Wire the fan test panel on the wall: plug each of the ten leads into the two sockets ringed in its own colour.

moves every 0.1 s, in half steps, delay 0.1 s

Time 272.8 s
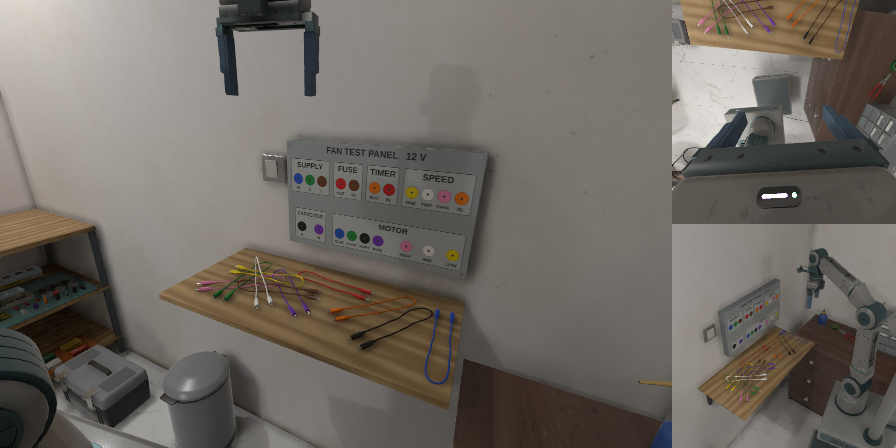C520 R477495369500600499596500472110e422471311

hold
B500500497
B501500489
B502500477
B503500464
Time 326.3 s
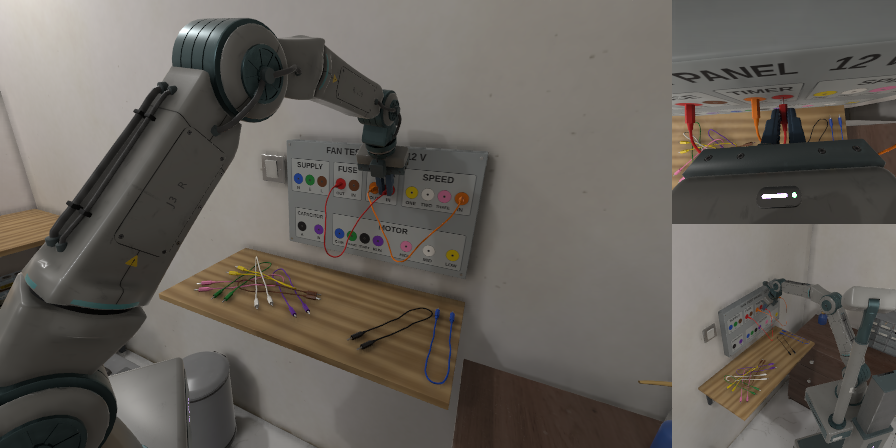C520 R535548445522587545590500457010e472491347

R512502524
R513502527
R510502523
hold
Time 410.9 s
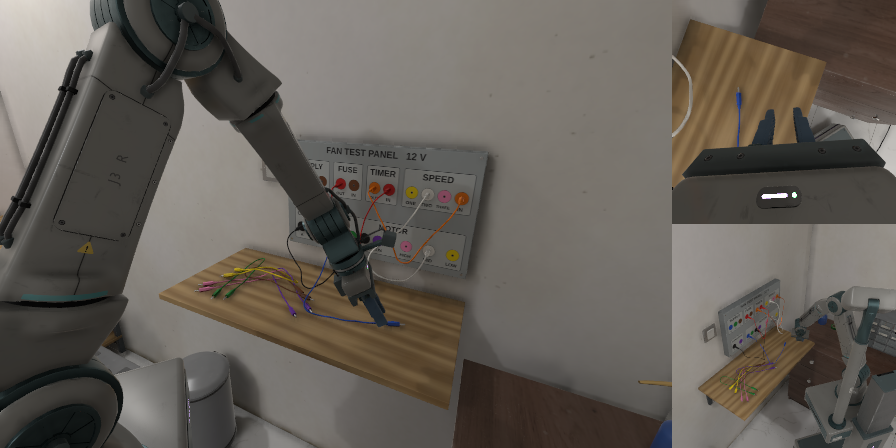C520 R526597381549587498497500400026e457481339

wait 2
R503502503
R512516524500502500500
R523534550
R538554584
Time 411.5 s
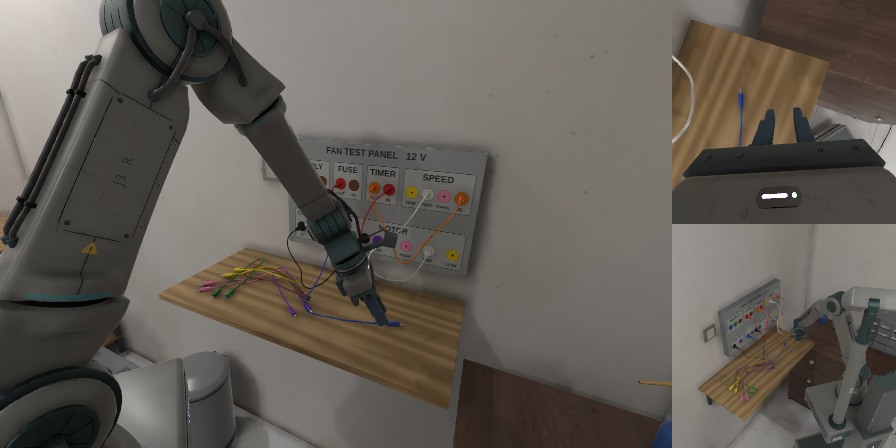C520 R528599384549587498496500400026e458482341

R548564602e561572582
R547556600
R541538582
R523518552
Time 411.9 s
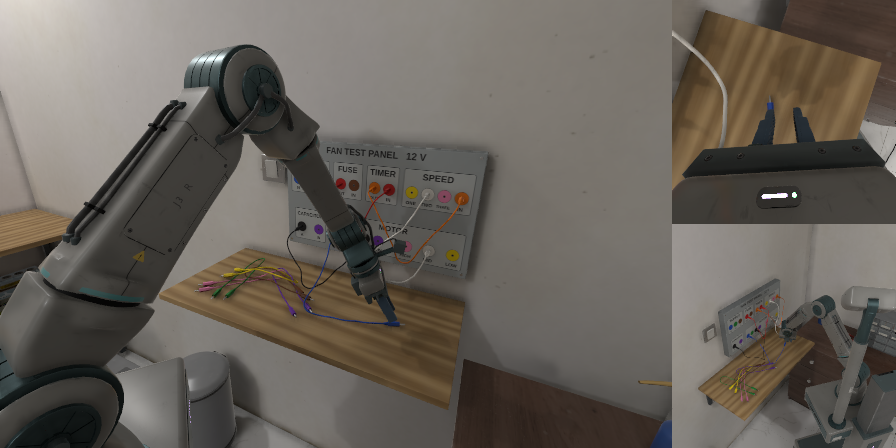C520 R537611404549587497495499400026e469495356

R510506523
hold
hold
hold
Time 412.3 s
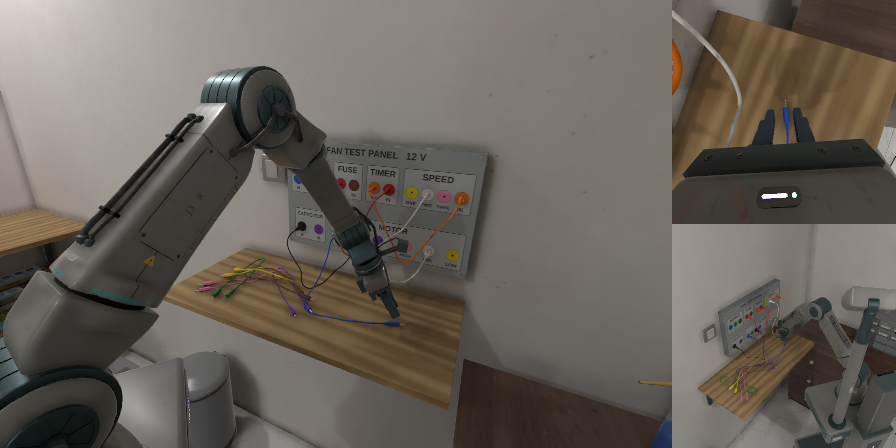C520 R539612409549587498496500400026e472500360

hold
R498504499
R497508497501500503500
R497518497500502504500
R497528497
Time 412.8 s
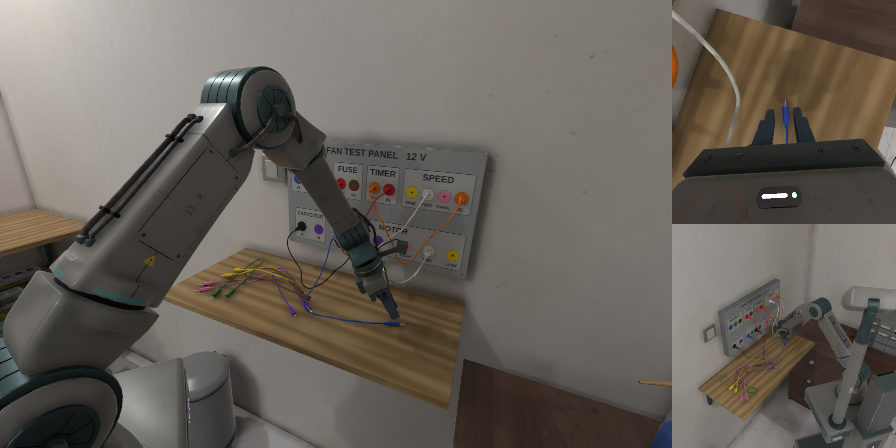C520 R539613408548587498496500400026e472500360

R498534499
R498532499
R498522499
R500512500
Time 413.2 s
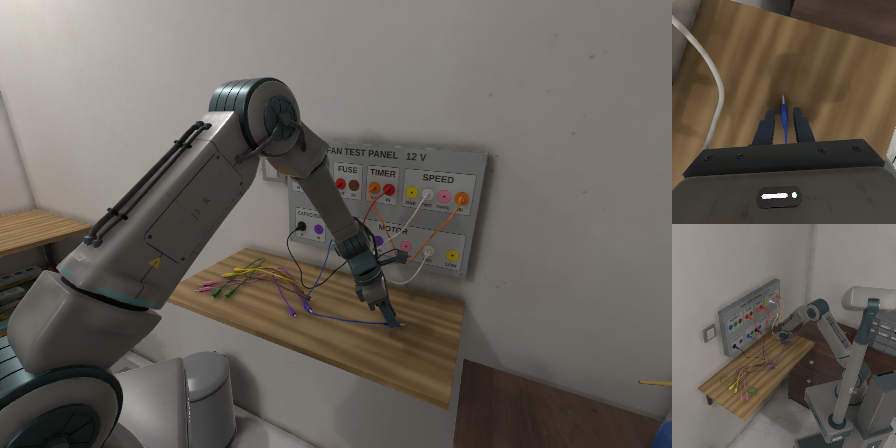C520 R538619408547588497495500400026e474503363

R500506500
hold
hold
R501502498499500502474
hold
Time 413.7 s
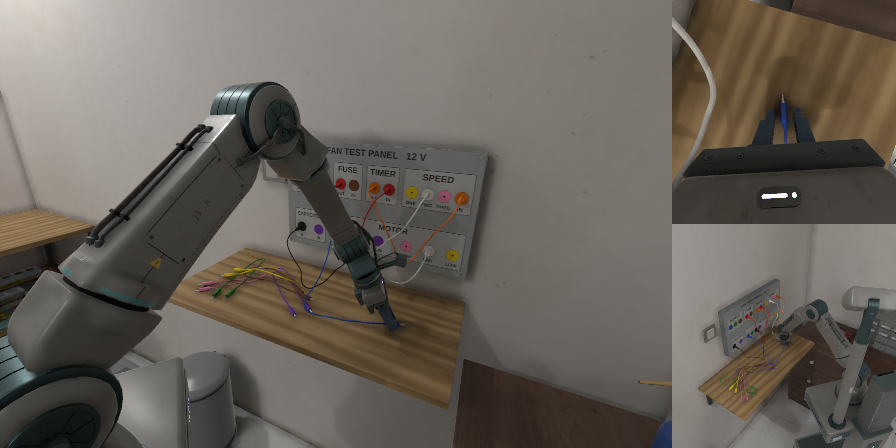C520 R538621408547588498495500400026e474504364

hold
hold
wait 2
R500492500
R499482497
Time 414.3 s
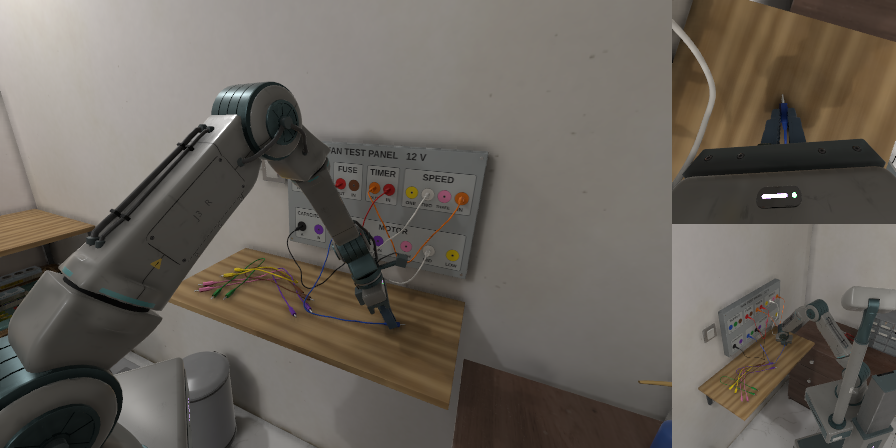C520 R538621408547588497495500400010e474504364

R490466477
R477458455
R460458433500496500500
R444464424499490502500
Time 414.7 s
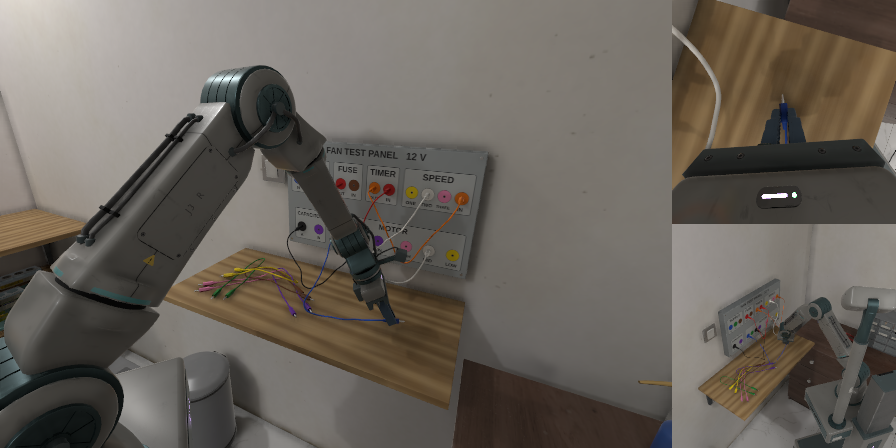C520 R536615403547588498495500400010e471498359

R425462439499480504500
R414452462498472506500
R405436502498466506500
R401426534498462506500
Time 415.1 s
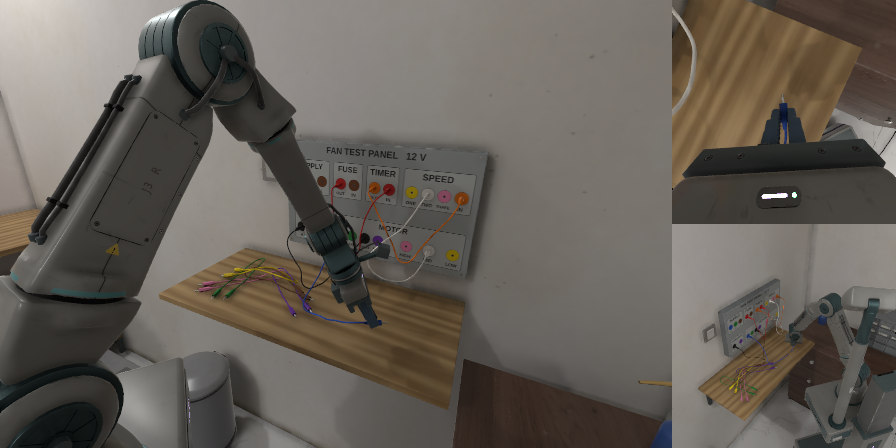C520 R522607391545589503508500400010e461486347

R398418553500460506500
R397416556500458504500
R397414556500458504500
R394416557501458503500
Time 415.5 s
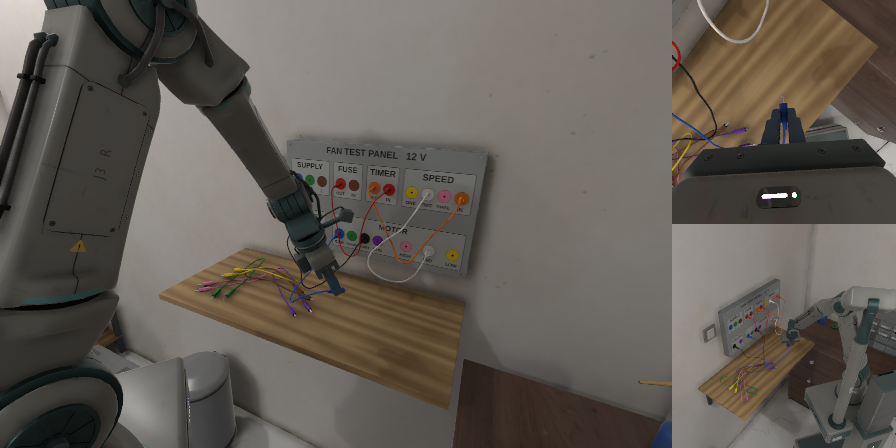C520 R501590400539591515535500406010e451477334

R396416558502458501500
R395416556502458501500
R398414559503458499500
R403416567505458498500
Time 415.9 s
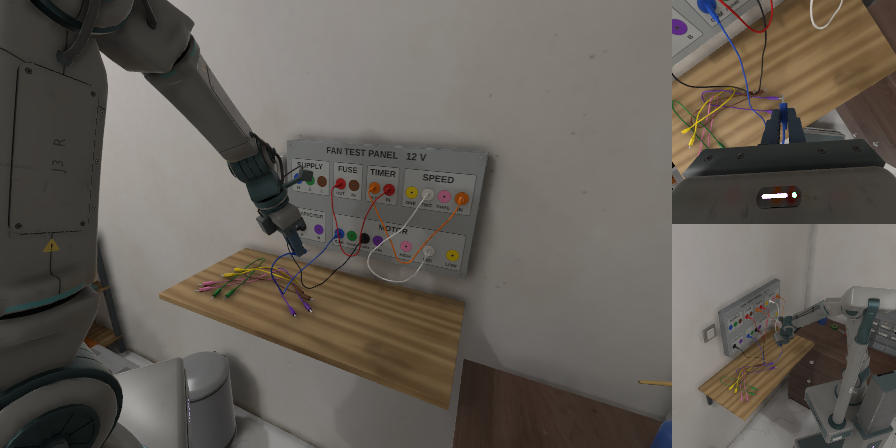C520 R480573412533591526561501421010e442473324

R416418594505458498500
R436424619506460496500
R465438639506464496500
R490452642506470496500
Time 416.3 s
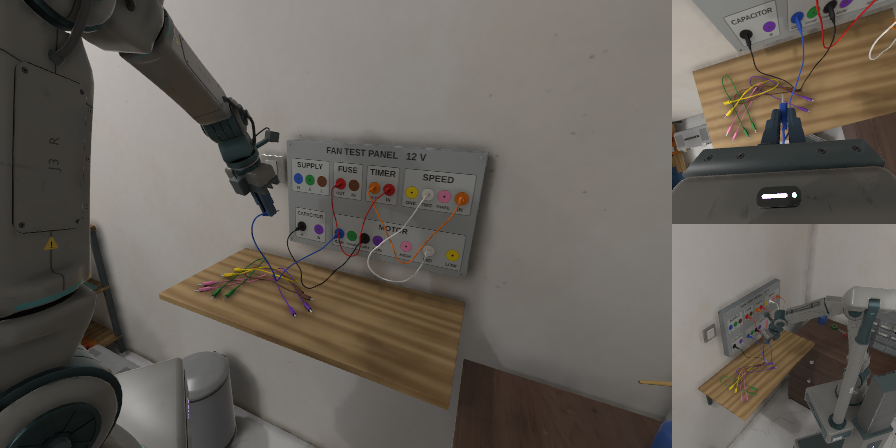C520 R462556430525589538582501443010e441474327

R514468634505480498500
R532482622503490497500
R537494598503496499500
R534500571
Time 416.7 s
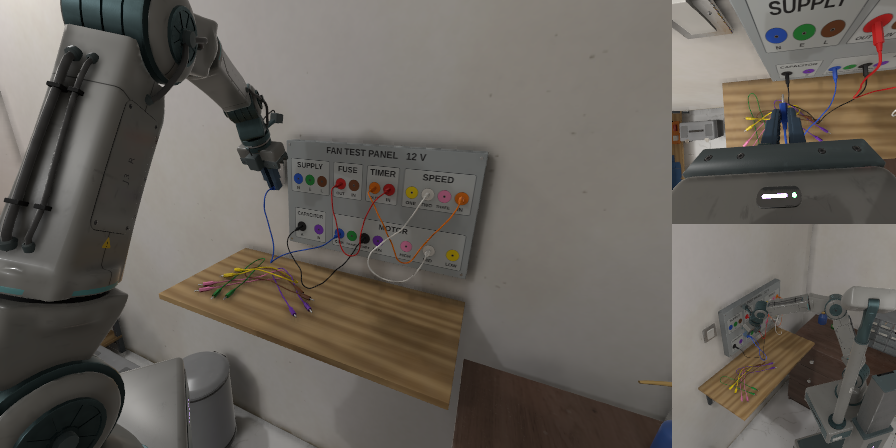C520 R464548458521588543590500456010e450482347

R522500538
R509500514
hold
hold
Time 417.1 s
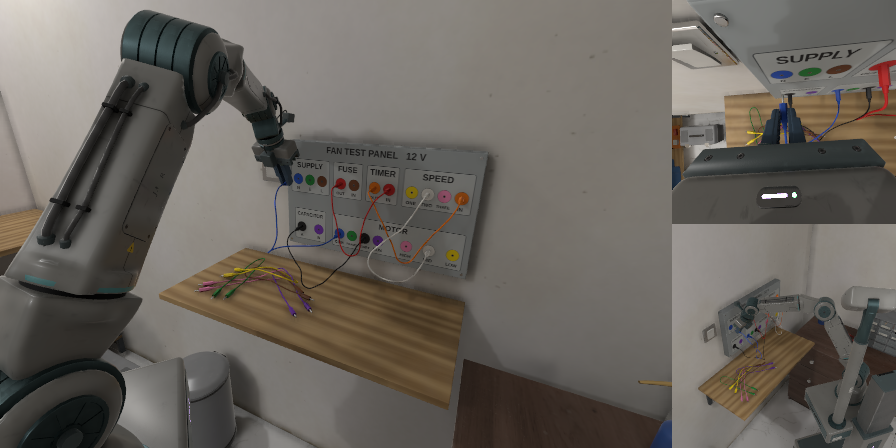C520 R468548468521587544590500457010e453488355

hold
R501498503
R504496506
R508496512
R511498515e512516518
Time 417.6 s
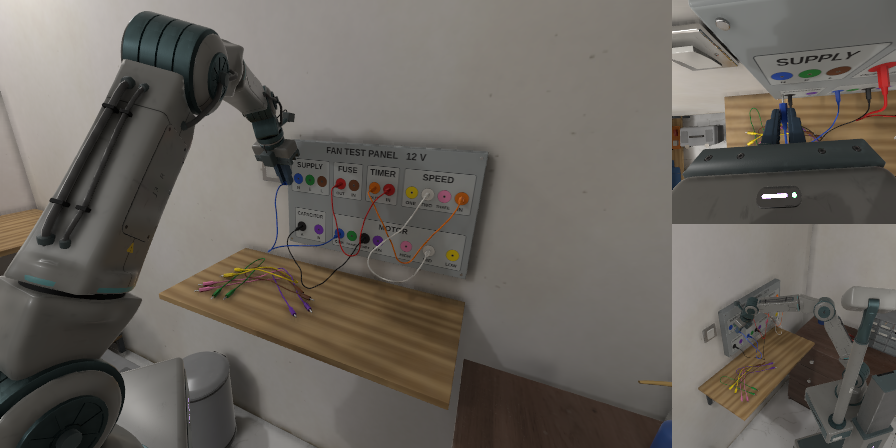C520 R469548469521587544590500457010e453489356

R512498520e514518520
R511500521
R508500523500500500500
R509500521
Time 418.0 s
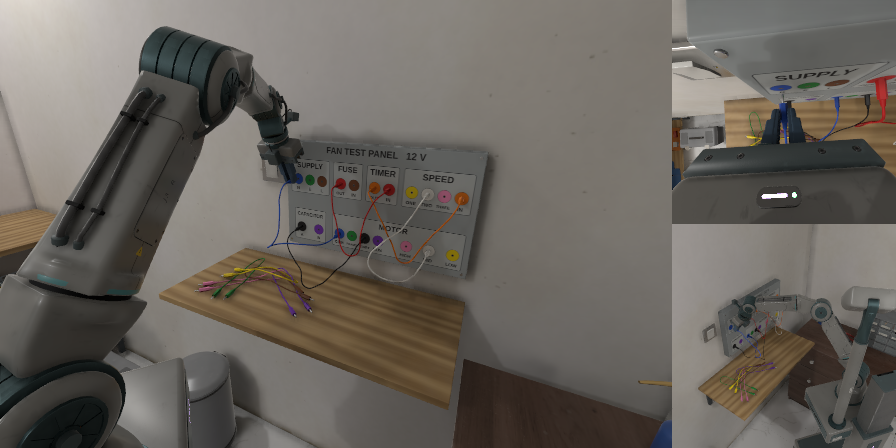C520 R471548473521587544590500457010e455492360

R512500520
R512500520
R512500524
R514500525
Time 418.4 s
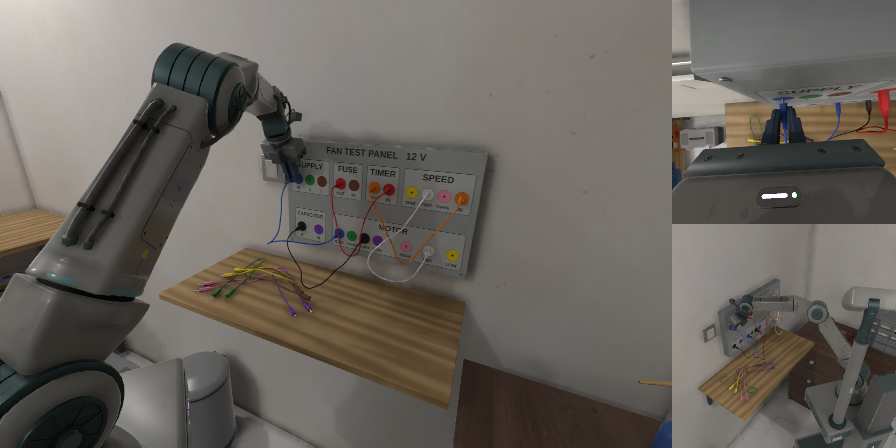C520 R472548476520588543590500457010e456495364

R517500528
R514500525
hold
R513502522
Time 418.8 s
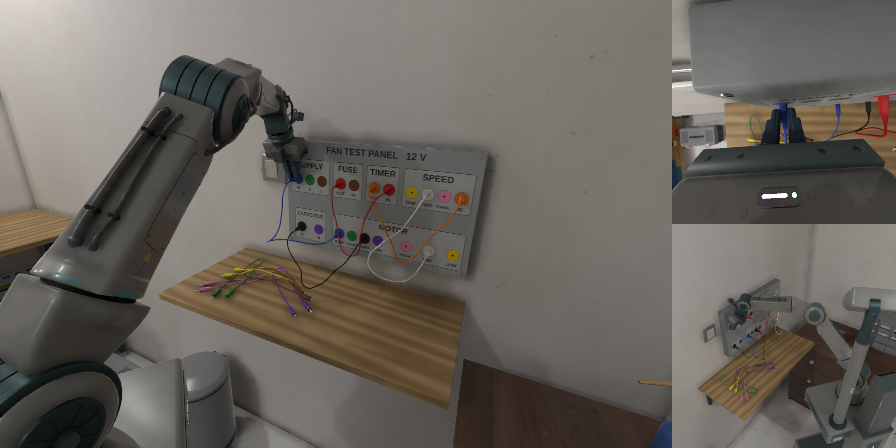C520 R473547478520589541590500457010e457498367

R509502514
R506502507
R504502501
R501500498
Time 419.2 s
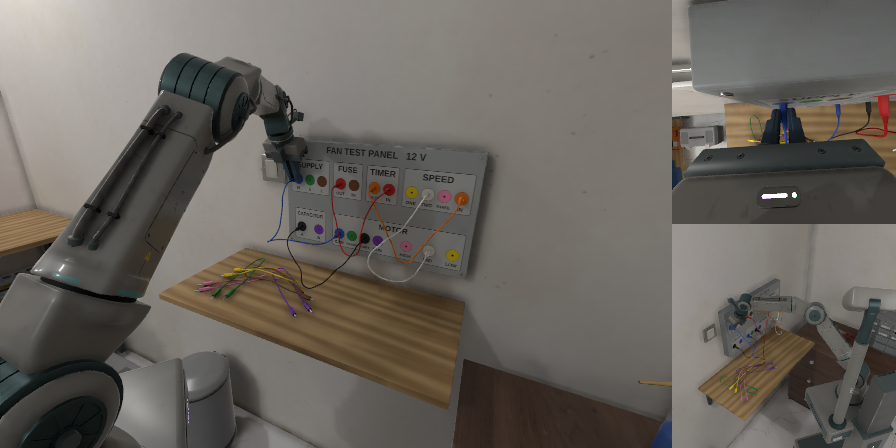C520 R473547478520589542590500457010e457497366

hold
hold
R501500498500500500516
hold
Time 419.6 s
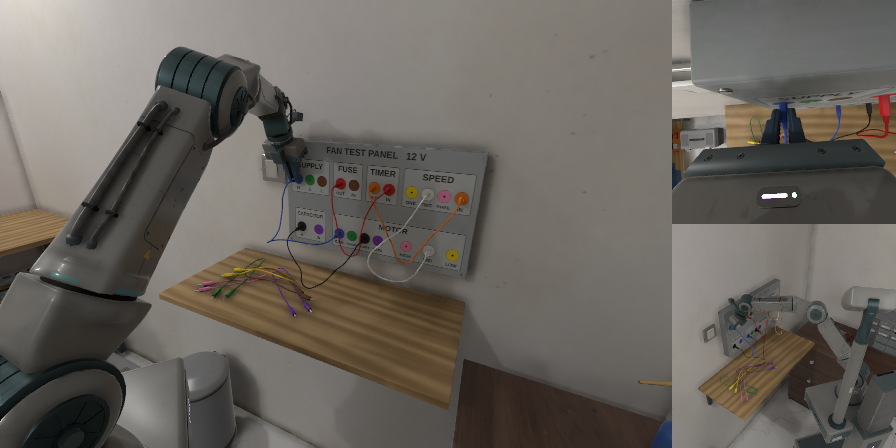C520 R473548477520588544590500457010e456496364

hold
hold
R499498497
R495494490
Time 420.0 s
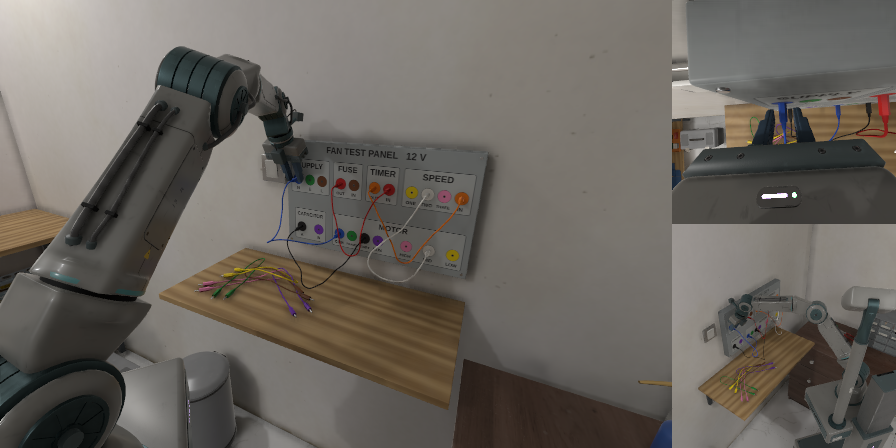C520 R473548477520588544590500457026e456496364

R490490477
R475482447
R461478418
R449480394
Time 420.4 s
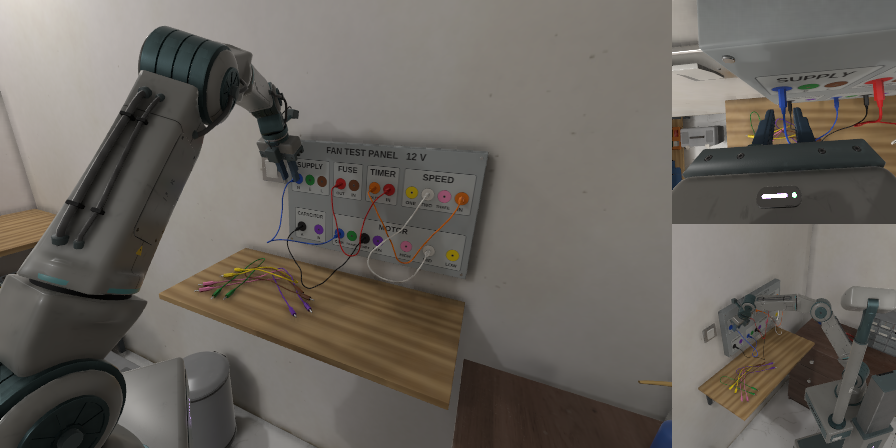C520 R470545470521588544590500457026e455491359

R444488386
R442500383498498499500
R439510386496490500500
R430534404491474501500
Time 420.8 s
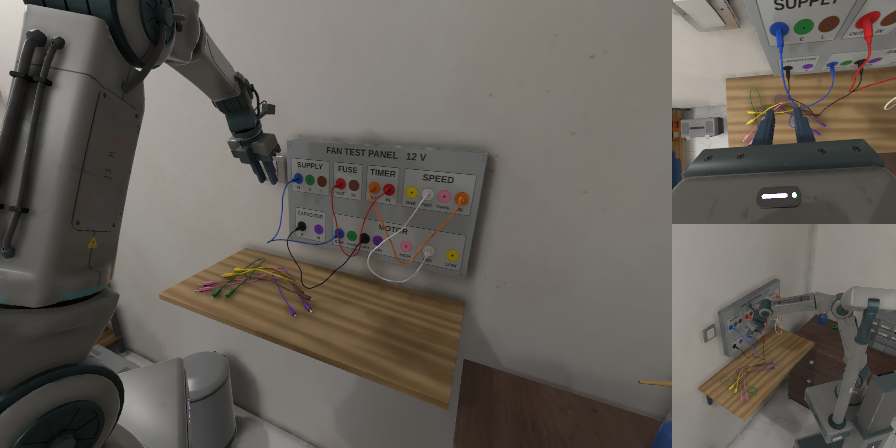C520 R458544447521587544591500458026e446478337

R424562430489458500500
R424590464487444501500
R426606491489436502500
R429614507490432503500
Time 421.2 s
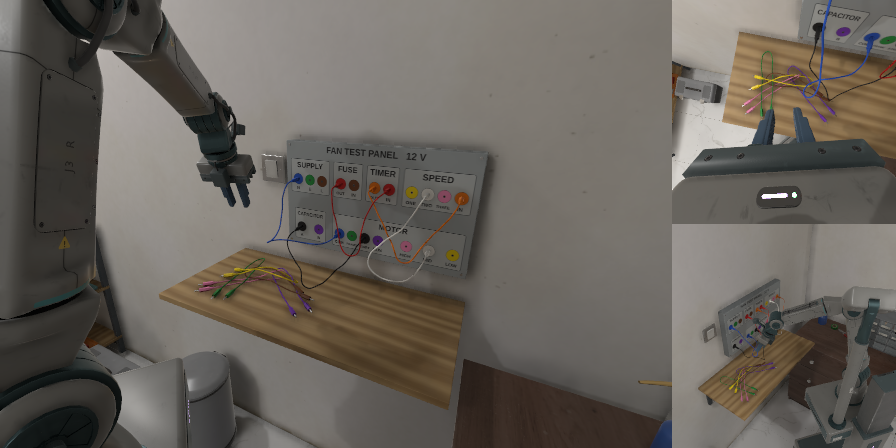C520 R442558434506591541599498489026e441474327

R429616511494430504500
R429616511499430504500
R434614515502432505500
R443614536506432507500
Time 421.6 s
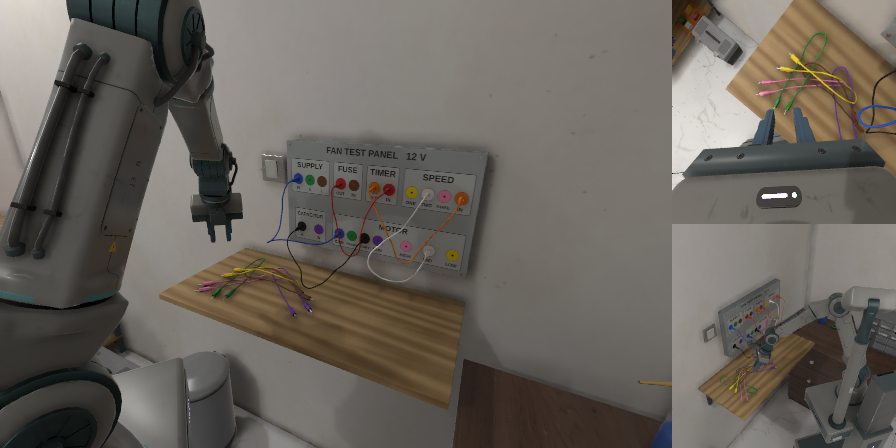C520 R427582436485592536592501538026e452480341

R457612561508434507500
R477602586510436508500
R497586602512442507500
R520564609510460506500
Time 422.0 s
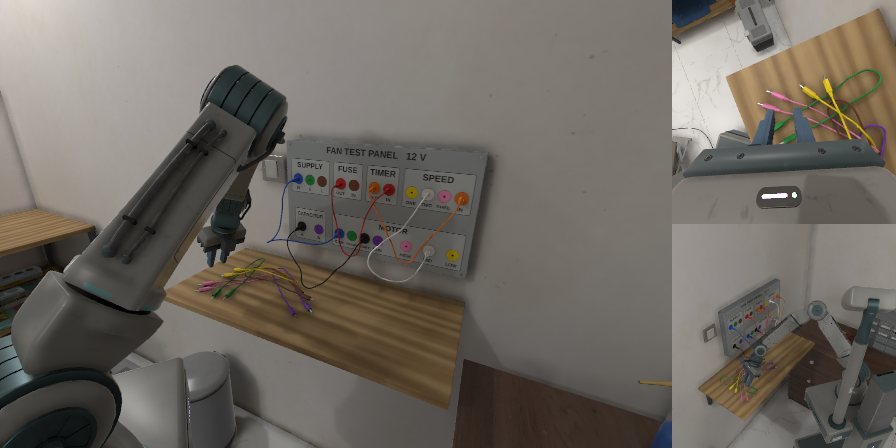C520 R420604450464589528564502576026e470502364

R534544606507478503500
R534526584504492501500e513584544
R529514558
R516504530
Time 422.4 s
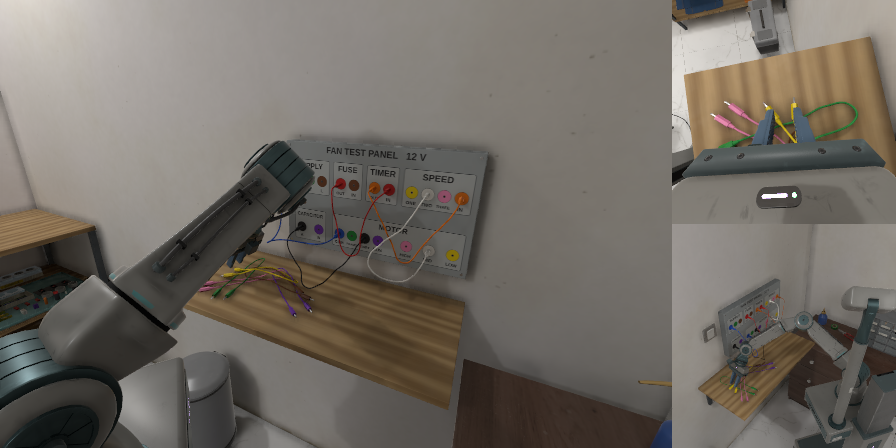C520 R425613469458587525552500585026e478526378

R506500511
hold
hold
hold
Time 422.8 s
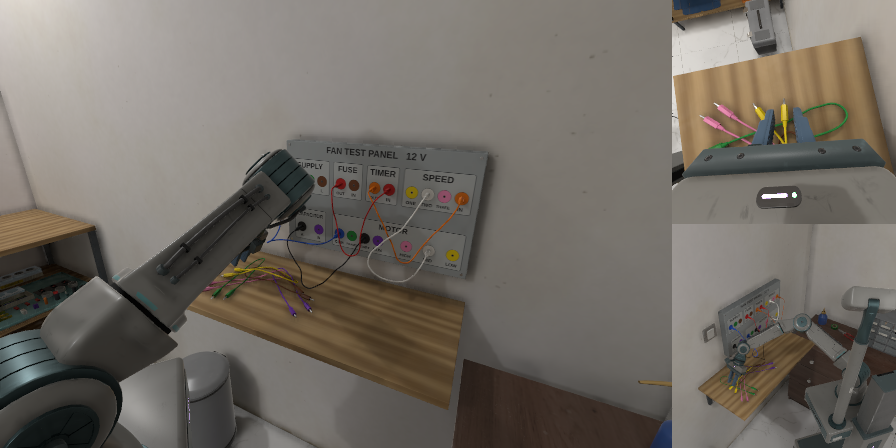C520 R427613472458587526552500585026e477530380

hold
R500502500498500495496
R500506500494500489500
R498512499491502484500
R501520498491502484500
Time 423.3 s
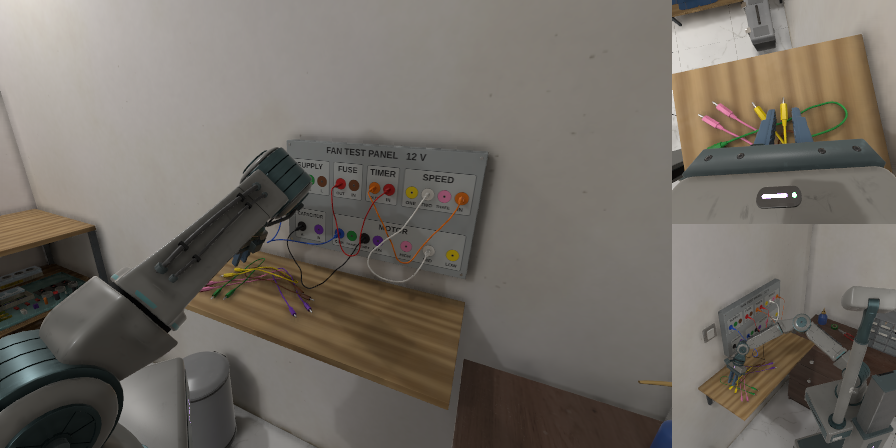C520 R427614472461589524552500585022e475529381

R501522498494502489500
R501524498
R503516499
R500508500
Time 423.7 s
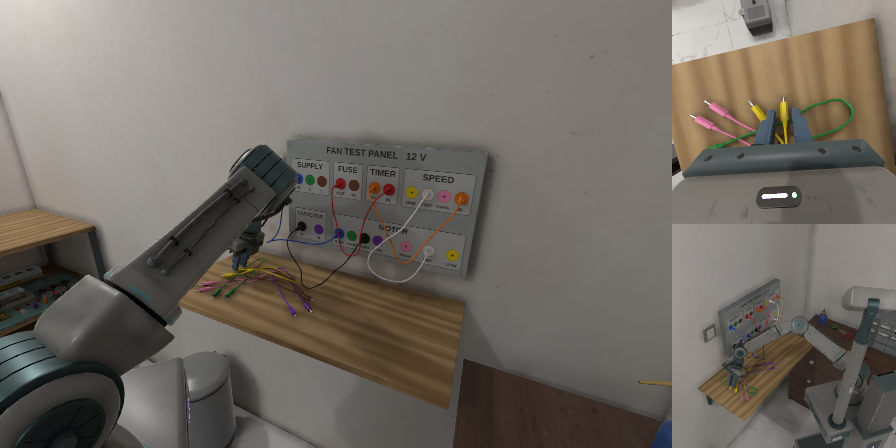C520 R427618472469593520554500584022e470529384

R500502500
hold
R500500500500500500478
hold
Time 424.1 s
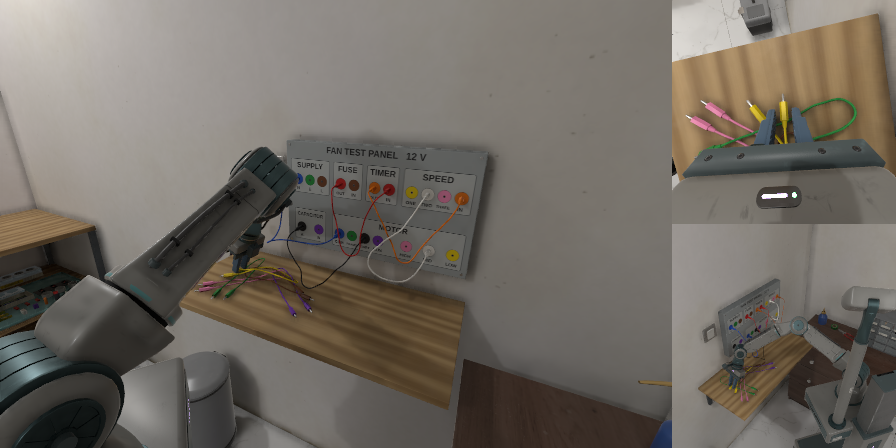C520 R427620472469593520554500584022e470529384

hold
hold
hold
hold
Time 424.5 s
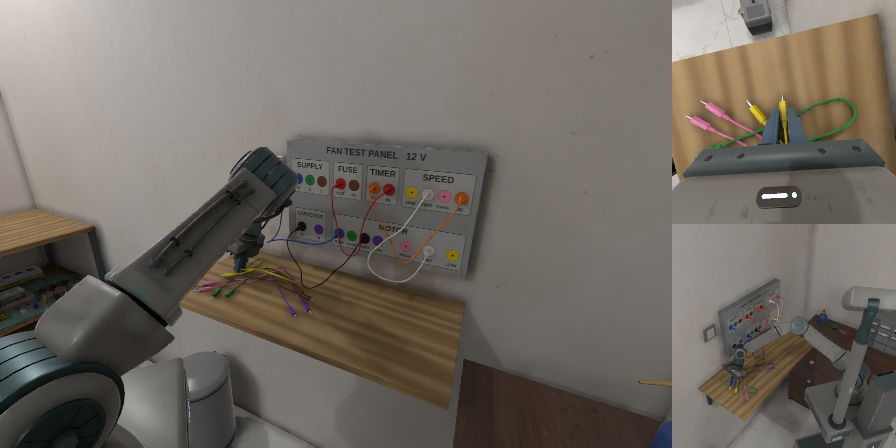C520 R427620472469593520554500584010e470529384

R501486498
R501472498
R500456500
R500450500
R500462500
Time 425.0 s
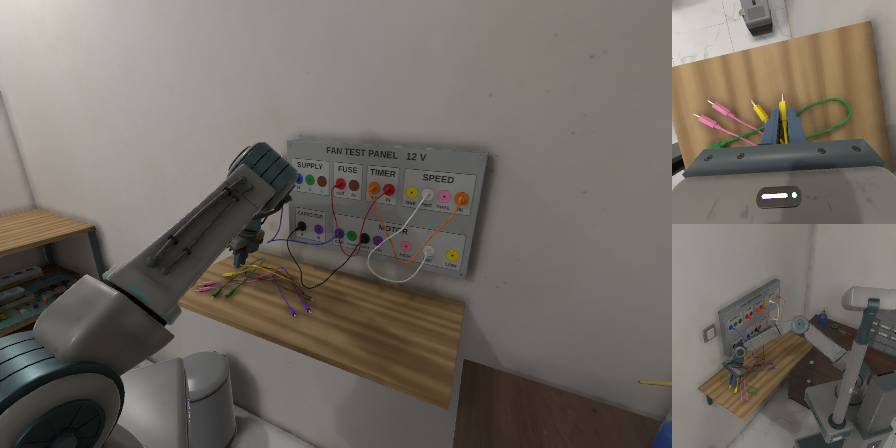C520 R427615472469593520554500584010e470527383

R501482498
R500496500
hold
hold
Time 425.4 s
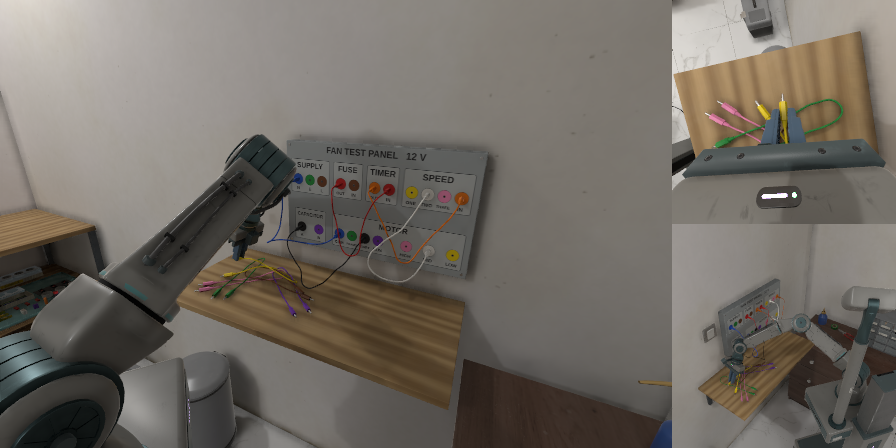C520 R427610472469593520554500584010e470524382

hold
R501490498
R498476495
R490460477
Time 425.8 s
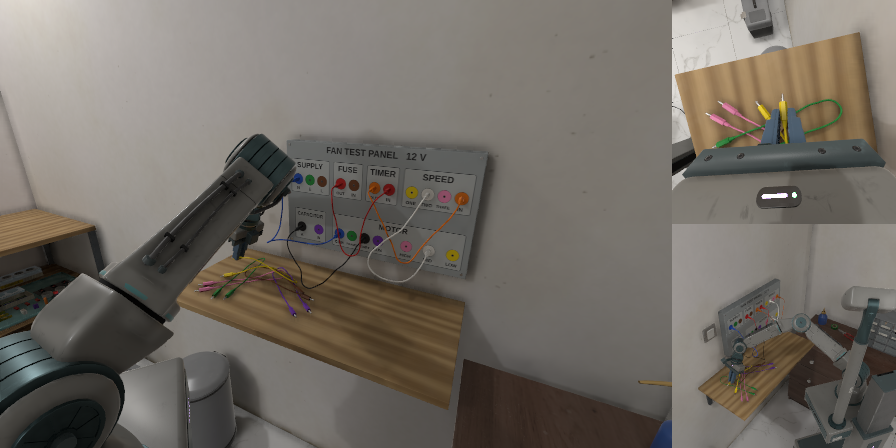C520 R427608472469593520554500584010e470524381

R478452453
R466460429
R460474416
R465482420498504499500
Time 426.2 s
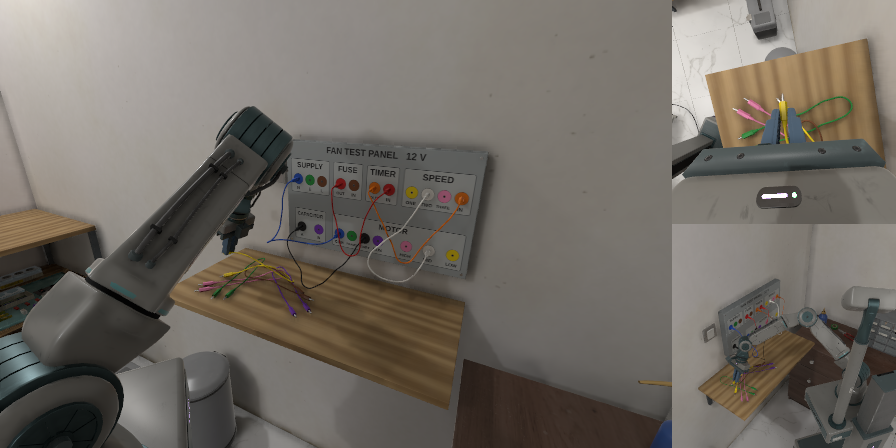C520 R422600461469593521554499584010e469514375

R475476437499510497500
R495456470499520497500
R513432501500532496500
R529404520500542496500
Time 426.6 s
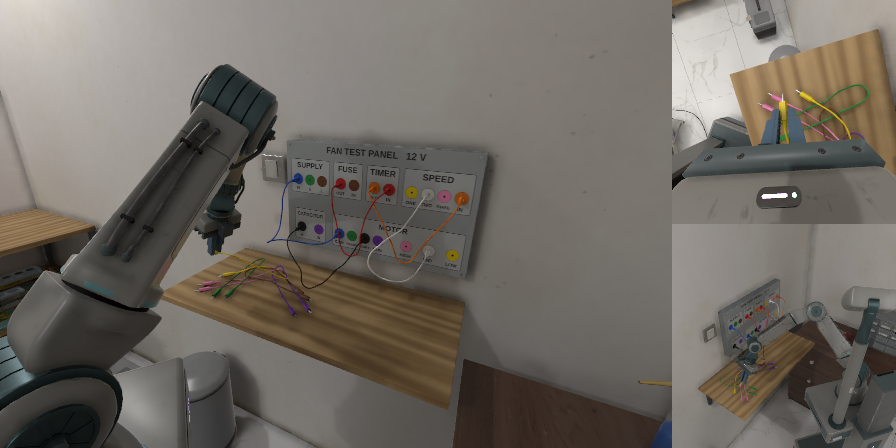C520 R418593451473593524562498578010e466501366

R537384527502548494500
R542372529504550495500
R542368529506550496500
R542366529508550497500
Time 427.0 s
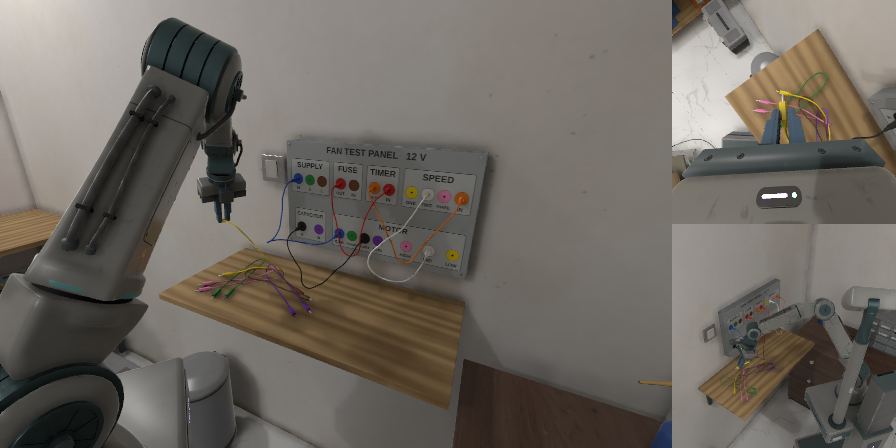C520 R426569456486593533585494552010e457490357

R542366529509550499500
R545368528511550500500e473484485
R547368529513550501500e477492493
R545368528514550501500e476496501
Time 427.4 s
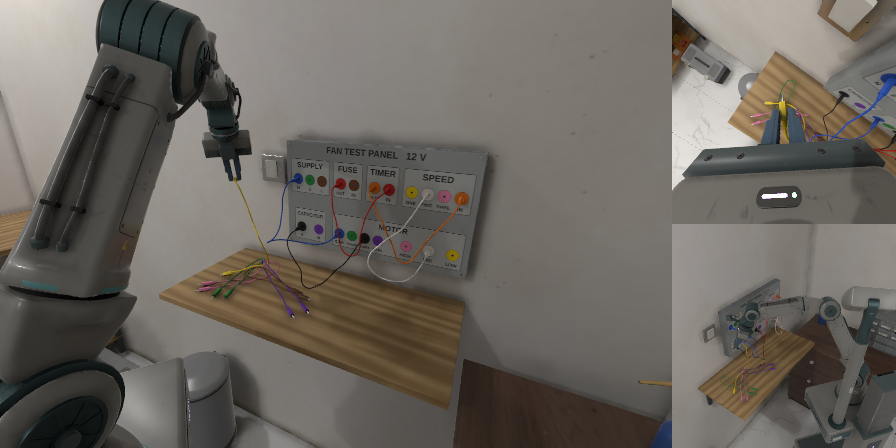C520 R435541462500591542598491518010e450485352

R543366527516550502500e474502511
R544370526516548502500e477508521
R542376525518548503500
R537390521520544504500
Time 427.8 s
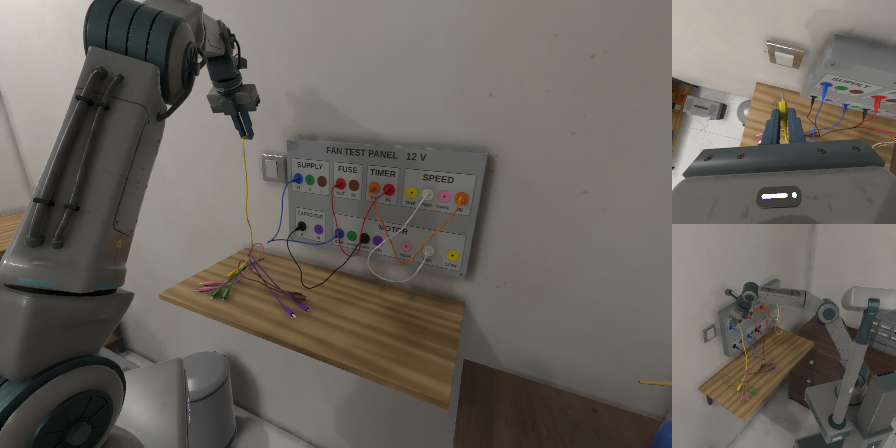C520 R444514468515586549598493482010e445485354

R530410518518536503500
R522438511514526503500
R514466508508516501500
R507484503504508500500
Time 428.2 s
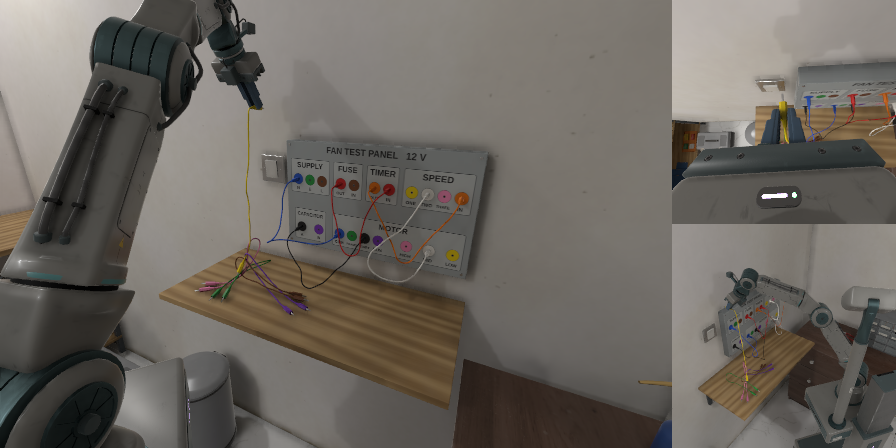C520 R450497471525580554591499458010e440489360

R502494501
hold
hold
hold
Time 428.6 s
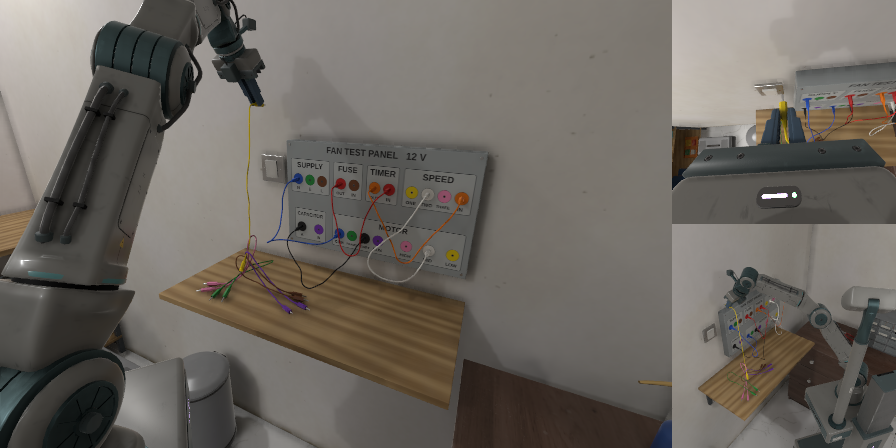C520 R450496471527579554590499456010e439490362

hold
hold
R500488500
R498474495
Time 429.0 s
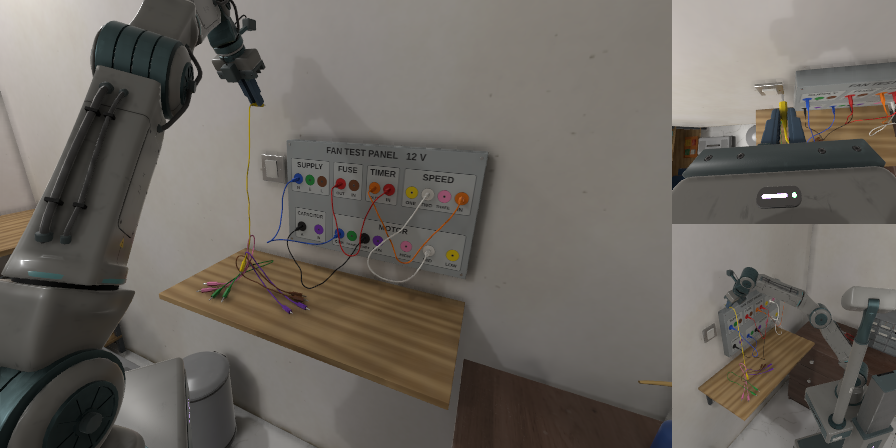C520 R450496471527580554590499457010e440490362

R489462479
R483450461503500499500
R483436457512494496500
R486428469522486493500
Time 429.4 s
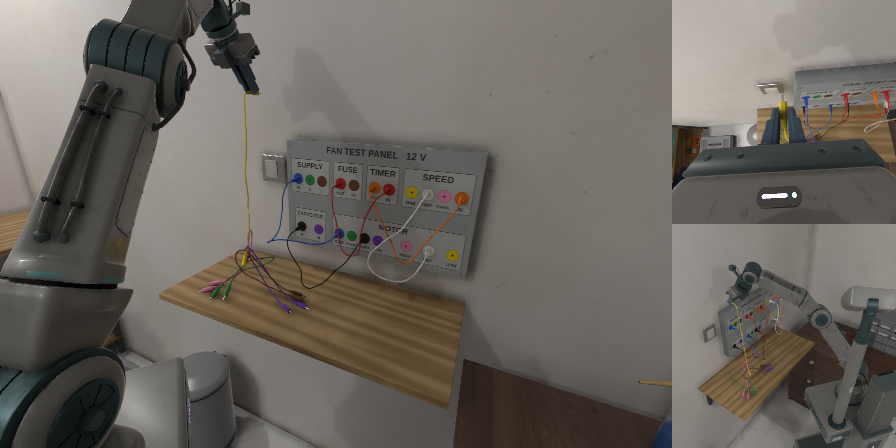C520 R448487466527578556590500457010e438489361

R501426496530482490500
R511428521531482491500
R513446528527486491500
R509464521520490493500
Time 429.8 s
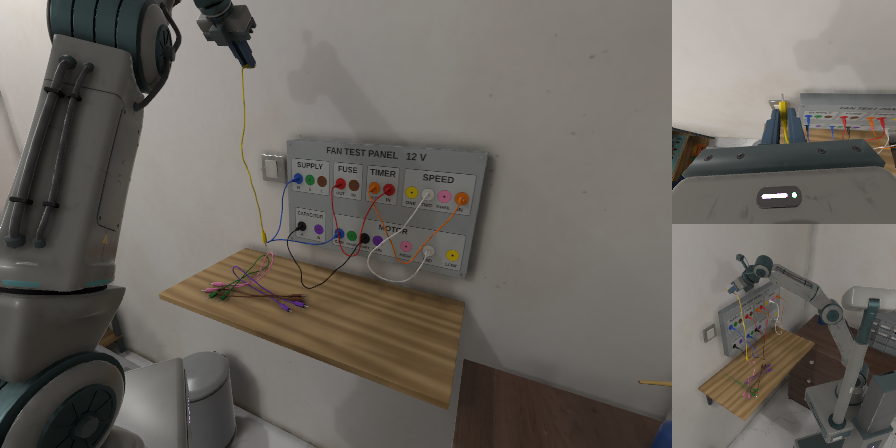C520 R448472467524564573595501468010e439483350

R503480508
R501490503
hold
hold
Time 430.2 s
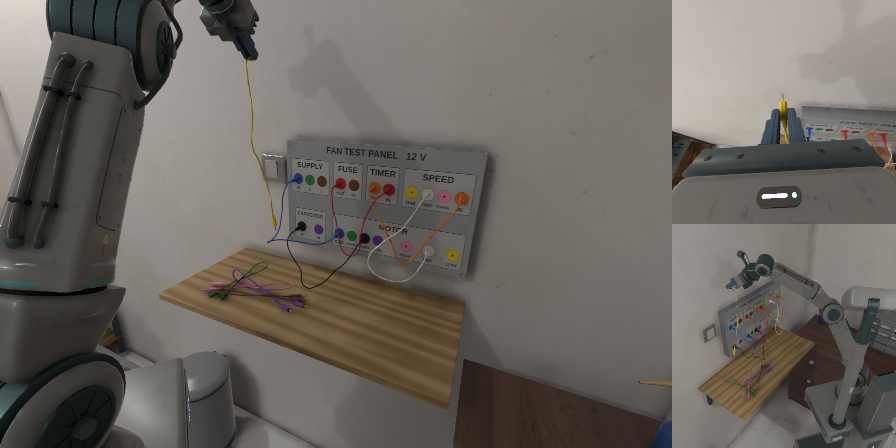C520 R449469469523559578596500471010e440482349

R500500496503500499500
hold
R501498498500500500500
hold
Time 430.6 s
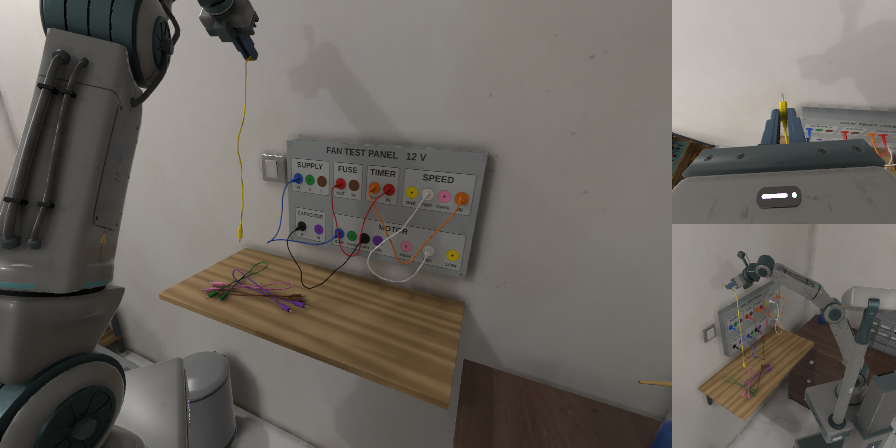C520 R449469468523558578596500471010e440481348

hold
hold
hold
hold
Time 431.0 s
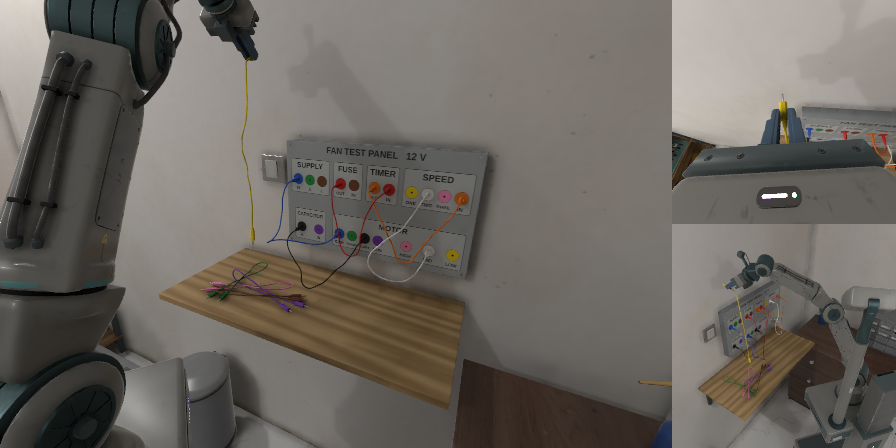C520 R449469468523558578596500471010e440482349

hold
hold
hold
hold
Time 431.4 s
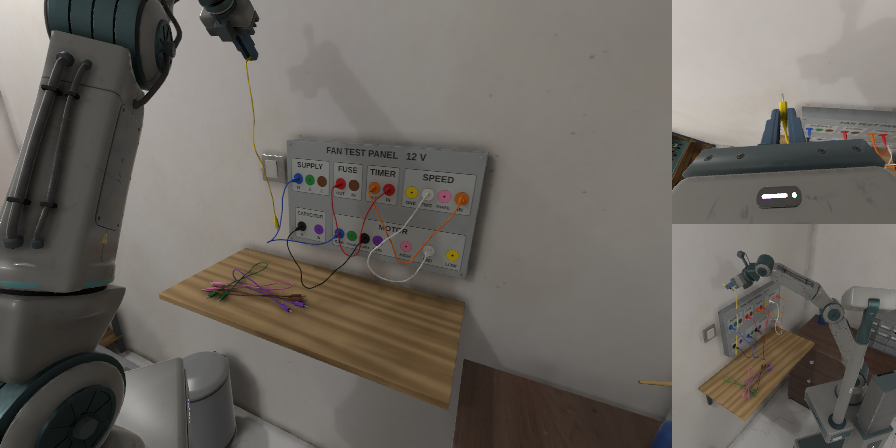C520 R449469469523558578596500471010e440482349

R500500500
hold
hold
hold
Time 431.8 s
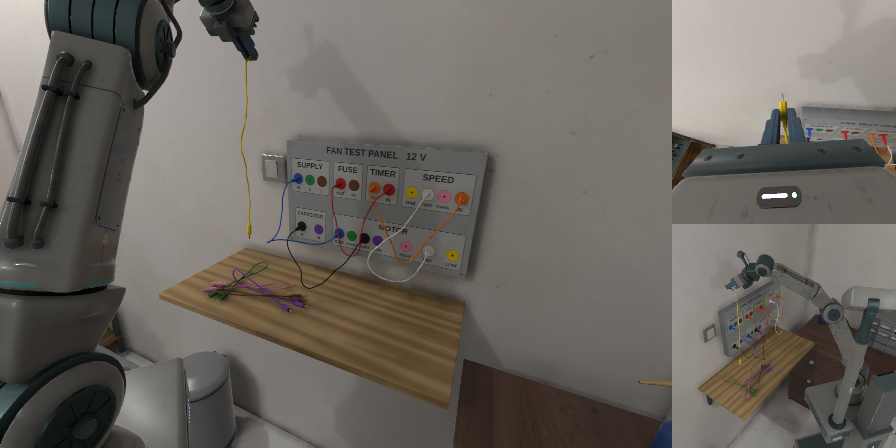C520 R449469469523558578596500471010e440482349

hold
hold
hold
hold
